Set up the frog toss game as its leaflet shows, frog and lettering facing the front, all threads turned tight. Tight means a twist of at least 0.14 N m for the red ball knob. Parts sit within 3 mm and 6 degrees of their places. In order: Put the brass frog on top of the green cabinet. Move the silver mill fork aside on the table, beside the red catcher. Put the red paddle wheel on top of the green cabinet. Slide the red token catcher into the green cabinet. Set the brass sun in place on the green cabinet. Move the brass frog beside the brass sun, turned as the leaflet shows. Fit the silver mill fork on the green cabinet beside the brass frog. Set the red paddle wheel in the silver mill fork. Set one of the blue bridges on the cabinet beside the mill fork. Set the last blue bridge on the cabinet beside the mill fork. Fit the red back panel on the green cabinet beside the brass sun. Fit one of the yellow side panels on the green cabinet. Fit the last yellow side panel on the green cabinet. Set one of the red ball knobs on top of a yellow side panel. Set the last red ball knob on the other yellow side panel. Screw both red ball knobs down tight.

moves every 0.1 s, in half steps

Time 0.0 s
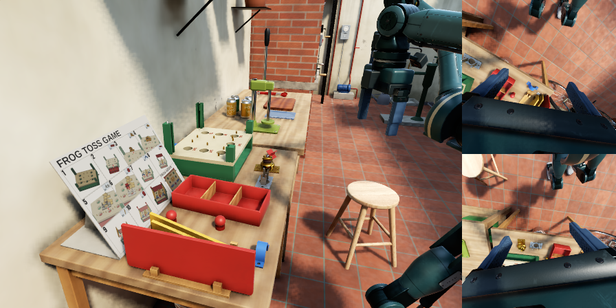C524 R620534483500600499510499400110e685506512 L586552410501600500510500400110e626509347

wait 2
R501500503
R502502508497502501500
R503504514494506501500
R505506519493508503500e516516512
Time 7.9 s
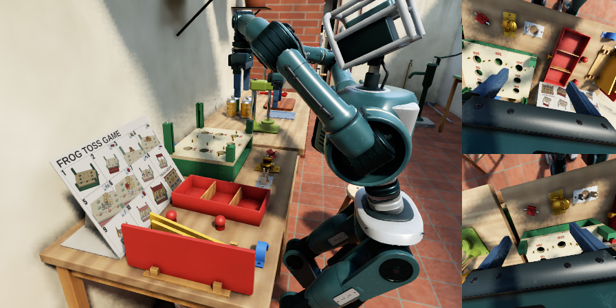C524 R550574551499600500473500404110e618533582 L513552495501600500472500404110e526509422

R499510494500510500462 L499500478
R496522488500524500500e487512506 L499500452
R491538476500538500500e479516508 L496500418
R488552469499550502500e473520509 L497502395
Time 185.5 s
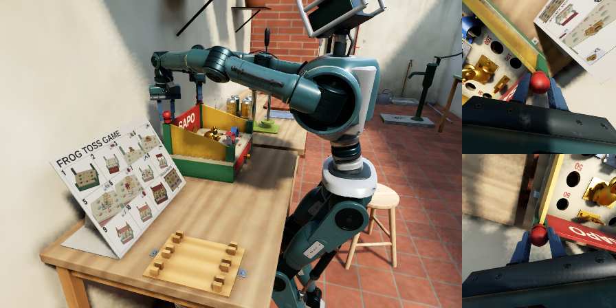C524 R465583602501600500525500403032e538537592 L442583521500600501403501475032e494525466

L502502492500498500500
L506502494
L506502499
L505502503
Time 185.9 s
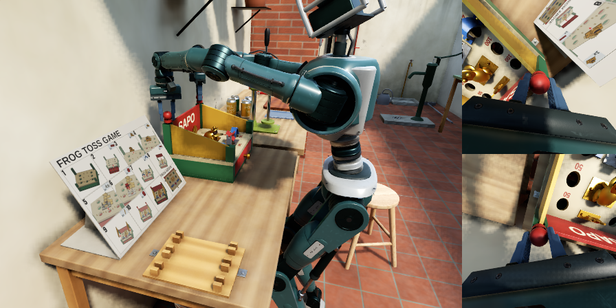C524 R465583602501600500525500403032e538537592 L443583520500600501403500474032e494523464

L501502506
L500504504
L497508501
L498510499
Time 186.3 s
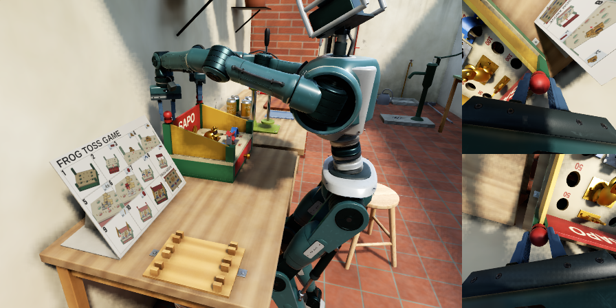C524 R465583602501600500525500403032e538537592 L443583520501600501403501474032e494524465

hold
L499512497
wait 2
L499506497
L501502498
L503502502
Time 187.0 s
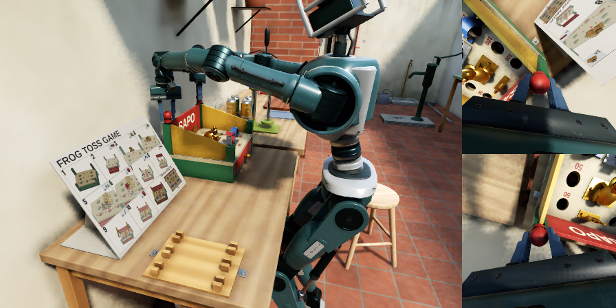C524 R465583602501600500525500403032e538537592 L443583520500600501403501474032e494524465

L502502504
L500502504
L497504501
L496504500
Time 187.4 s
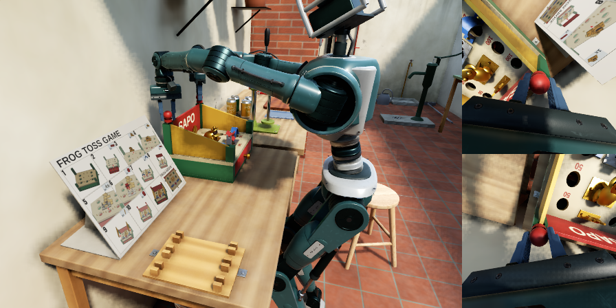C524 R465583602501600500525500403032e538537592 L443583521501600501403501474032e494524466

L496504495
L497504493
L501504491
L504502493
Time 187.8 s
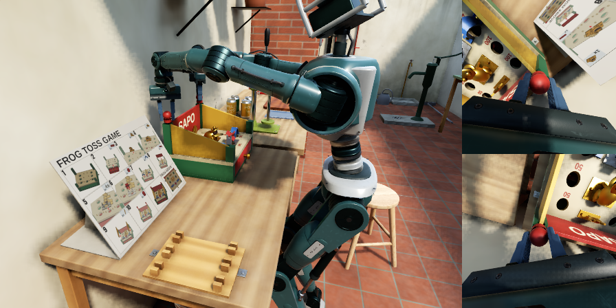C524 R465583602501600500525500403032e538537592 L442583520500600501403501474032e494524465

L506502494
L508502498
L506502501
L504502505
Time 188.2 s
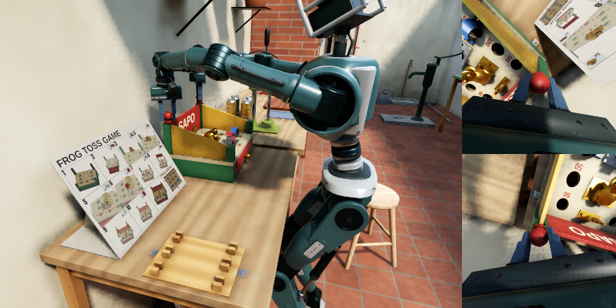C524 R465583602501600500525500403032e538537592 L443583520500600501403501474032e494523463

L503502507
L500502507
L499504506
L496508502
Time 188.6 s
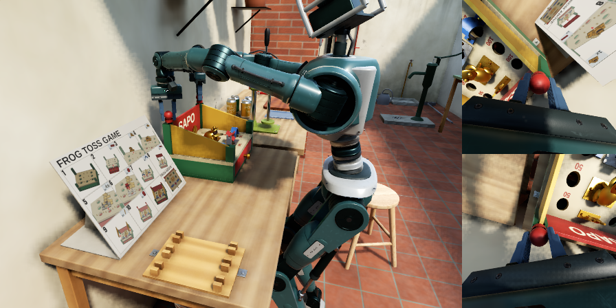C524 R465583602501600500525500403032e538537592 L443583521501600501403501474032e494524465

L497510498
L496512495
hold
hold
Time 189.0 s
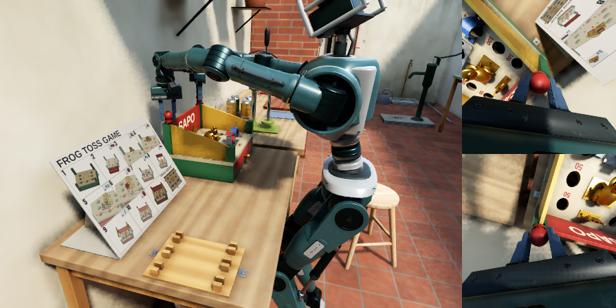C524 R465583602500600500525500403032e538537592 L443583521501600501403501474032e494524465

L499506497
L501502498
L503502502
L503502507
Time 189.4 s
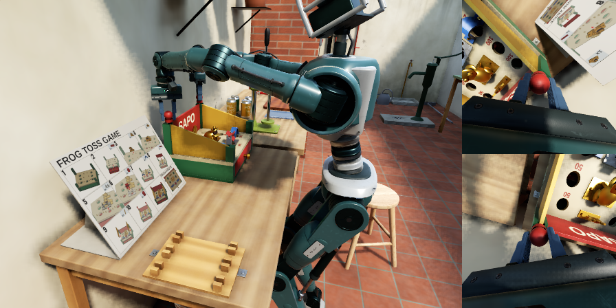C524 R465583602501600500525500403032e538537592 L443583521500600501403500474032e494523464

L501502506501500498500
L496504502
L494504499
L493504496
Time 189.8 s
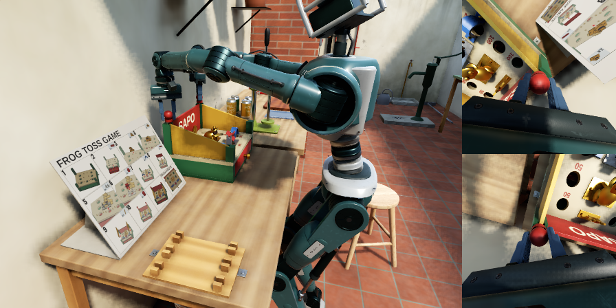C524 R465583602501600500525500403032e538537592 L443583521501600501403502474032e495524466

L495504492
L496504491
L499504490
L502504492
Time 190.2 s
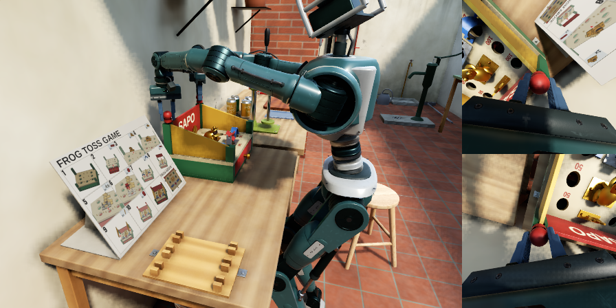C524 R465583602501600500525500403032e538537592 L443583520501600502403501474032e494524465

L504502493
L508502495
L508502498
L507502500
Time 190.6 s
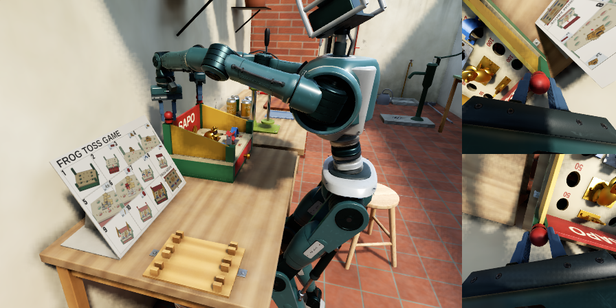C524 R465583602501600500525500403032e538537592 L444583520501600501403501474032e494523463

L506502501
L504502505
L503502507
L500502507
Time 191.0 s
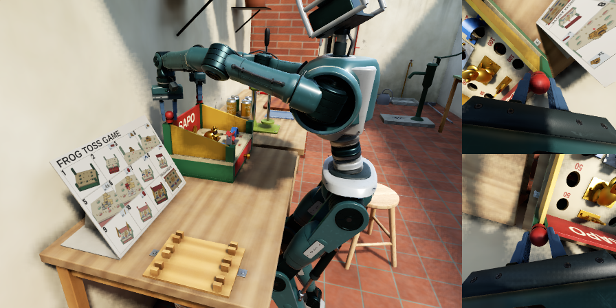C524 R465583602501600500525500403032e538537592 L444583521501600501403501474032e494523463

L499502506
L497504505
L496508500
L494510494
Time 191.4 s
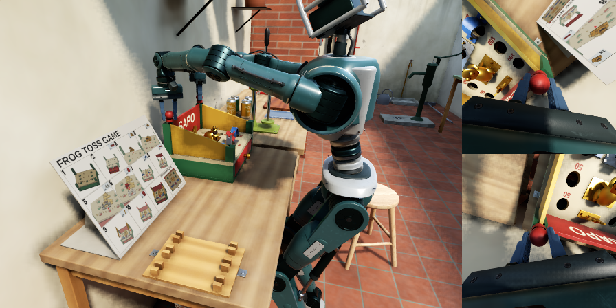C524 R465583602500600500525500403032e538537592 L444583521501600501403501474032e494524465

L495512492
hold
hold
hold
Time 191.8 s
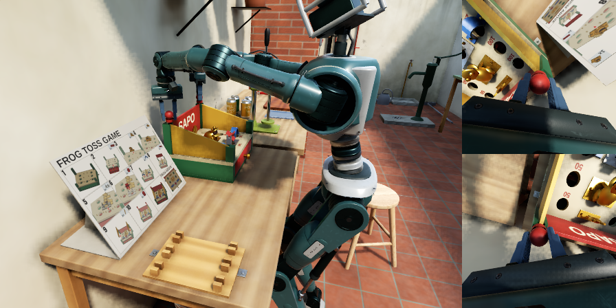C524 R465583602500600500525500403032e538537592 L444583521501600502403501474032e494523464

L499508497500522500500
L502504501500548500500
L502504501501580498500
L500504500501606498500
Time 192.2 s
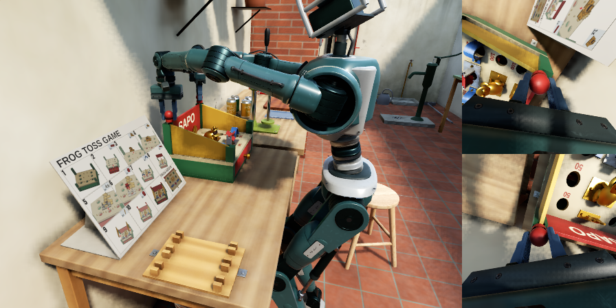C524 R465583602501600500525500403032e538537592 L444583521502600501401502515032e494524464

L499504497500618500500
L502504497500620500500
L503504499500620500500
L502504504500620500500
